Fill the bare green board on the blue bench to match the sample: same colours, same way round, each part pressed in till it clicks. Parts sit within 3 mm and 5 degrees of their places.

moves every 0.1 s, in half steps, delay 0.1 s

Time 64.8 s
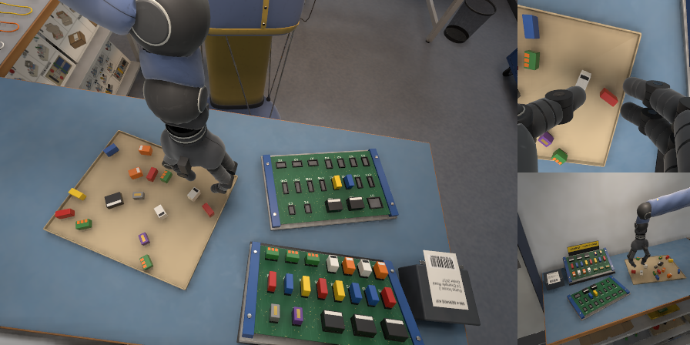C564 R476633310503600500596497472039t500469676i515530678m485530678e381519359

R401508492500548502500e433512535
R398518491500550502500e433530529
R398528491500550504500e436536527
R398534491500550504500e440538526
R401536492500548502500e443540528
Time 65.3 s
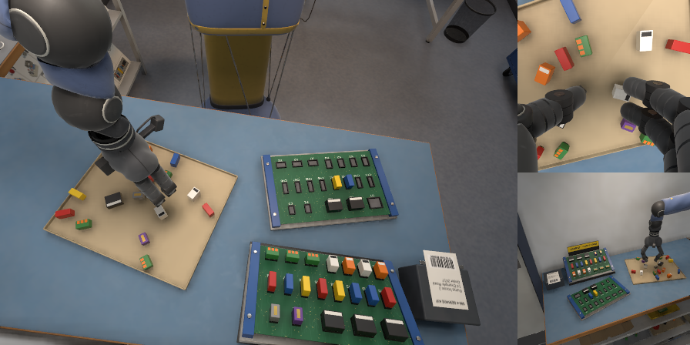C564 R447637307502600500572498431039t500469676i515530678m485530678e362523370

R415532493500542502500e450536525
R429528495500536502500e462532518
R451520497500524502500
R474512499498514502500
R490506501498506502500
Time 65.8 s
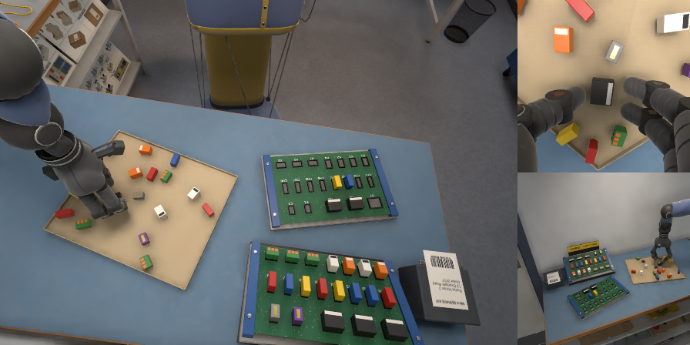C564 R425647305501600500542500409039t500469676i515530678m485530678e349531377

hold
R502496502
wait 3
R502496502
R504496502
hold
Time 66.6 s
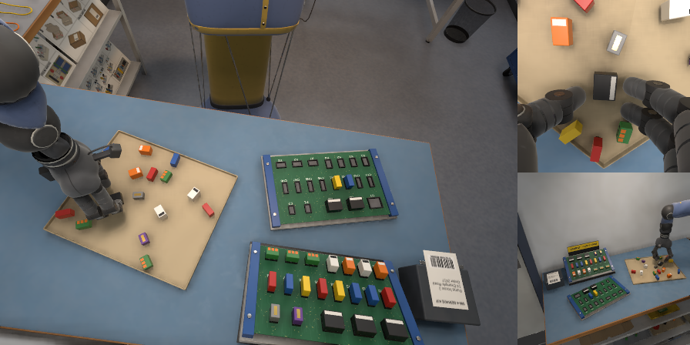C564 R423648305500600500539500408039t500469676i515530678m485530678e348532377

R502496502
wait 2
R502506502
R502516502
R502524502
R502526500t500502500i500497500m500497500
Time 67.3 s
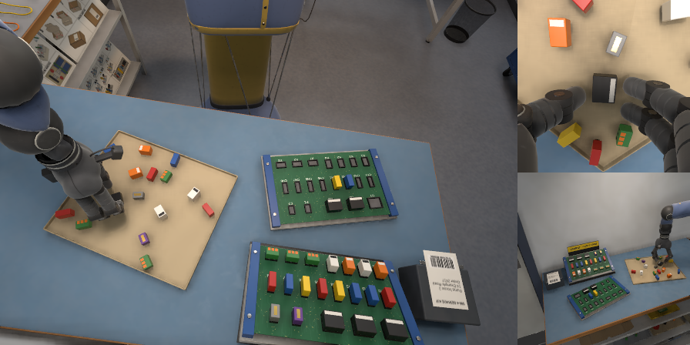C564 R423650305500600500540500408039t500469676i515530678m485530678e349533376

R502522502t500503500m500498500
R502512504t500502500m500498500
R502502504t500504499i500497499m500498500
R500498502t500500501i500499500m500499500
Rt500503500i500496500m500497500
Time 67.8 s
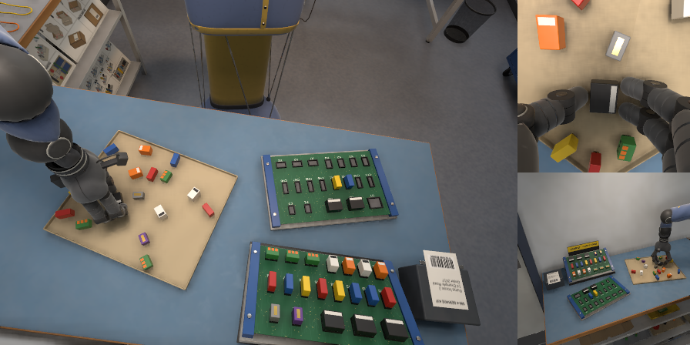C564 R424655305500600500540500408032t500473676i515526678m485528678e349536375

Rt500504500i500491500m500490500
Rt500505500i500496500
Rt500501500i500501500m500500501
Rt500509497i500496498m500498498
Rt500517494i500489496m500491496
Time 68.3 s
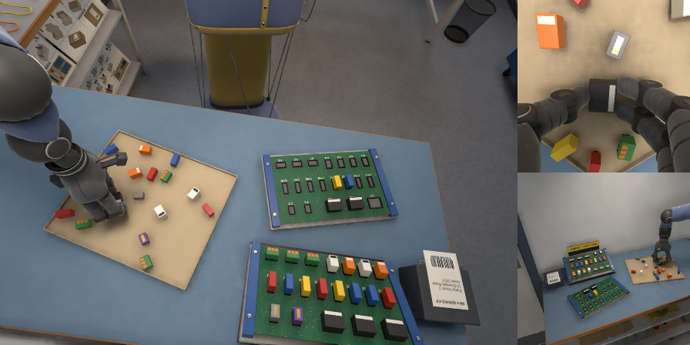C564 R423655305500600500540500408027t500473677i515523678m485523679e348536375

Rt500522491i500483494m500484494
R502492502t500520492
R502486502t500520492i500482494m500483494e504494500
R502474504e502488504
R502462504e501486506
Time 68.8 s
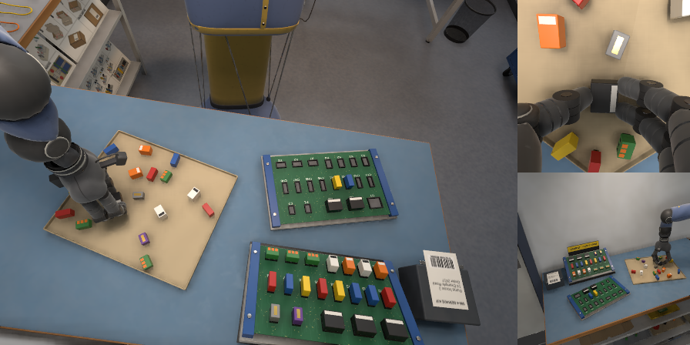C564 R423654305500600500539500408024t500477676i515523678m485524678e349535375

R502462502
R502468500
R502480502
hold
hold
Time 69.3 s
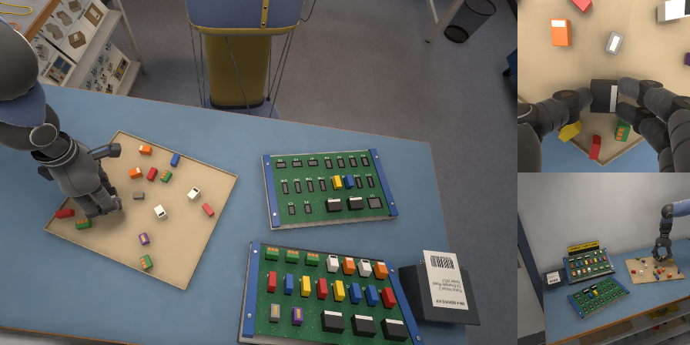C564 R424646305500600500540500408024t500477676i515523678m485523678e349531377

hold
R510490503500496500500
R524482503500490500500
R545472503500480500500
R562464502500470502500e538474478
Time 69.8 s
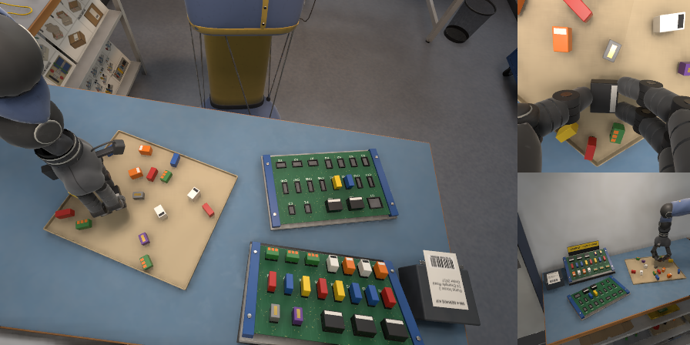C564 R427644305500600500545500411024t500477676i515523678m485523678e350530376

R579462502500460502500e553466470
R593462504500454500500e559468468
R599468504500452500500e563470467
R599474506500452500500e567476465
R601484504500452500500e569482465
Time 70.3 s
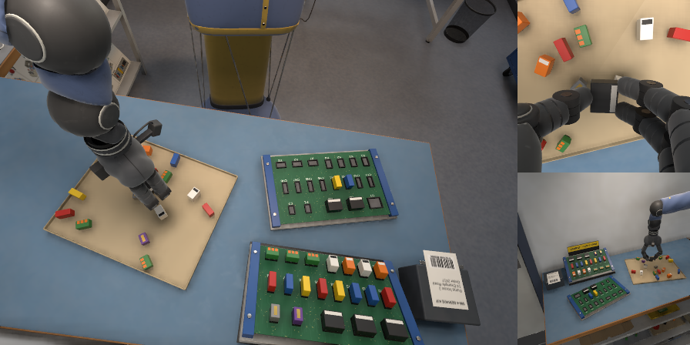C564 R454635305499600500580500440024t500477676i515523678m485523678e369519366

R601492504500452498500e571486464
R603494503500450498500e573488466
R601494504500450498500e575490466
R601496506500452500500e577492468
R601496506500452498500e579492472
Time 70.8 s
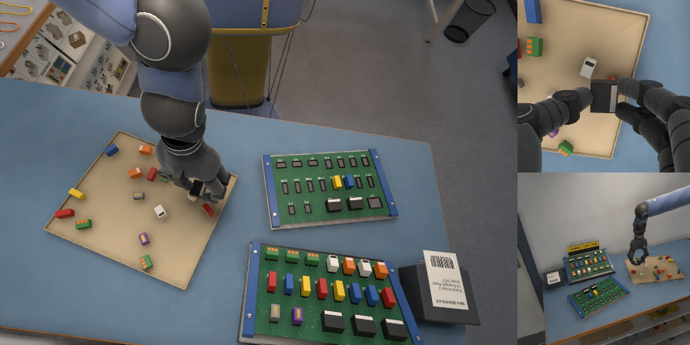C564 R479634305500600500598500479024t500477676i515523678m485523678e387515358

R601498506500452498500e580494474
R601498504498452498500e582496475
R601498504498452498500e584496479
R601496506500452498500e587496483
R603496503500452498500e589496485
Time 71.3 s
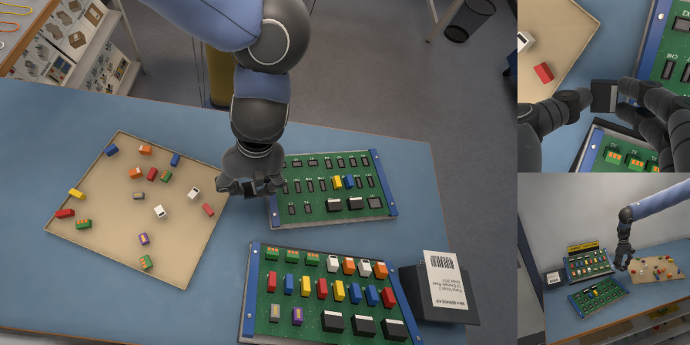C564 R507634305501600500597499526024t500477676i515523678m485523678e411512352

R601498504498450500500e591498486
R599498506498450500500e592498490
R601496506500452498500e592498496
R601496504500452498500e595498500
R601496504498452498500e597500502
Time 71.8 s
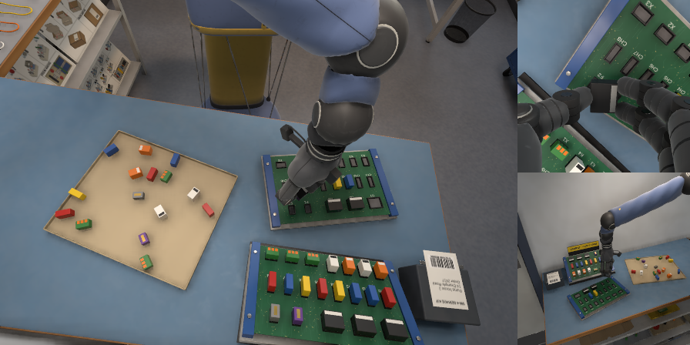C564 R535634306501600501574498568024t500477676i515523678m485523678e438509349

R601498504498452498500e597502506
R601502504500452498500e600506510
R601506504500452498500
R601510504498452498500
R599516506498452500500
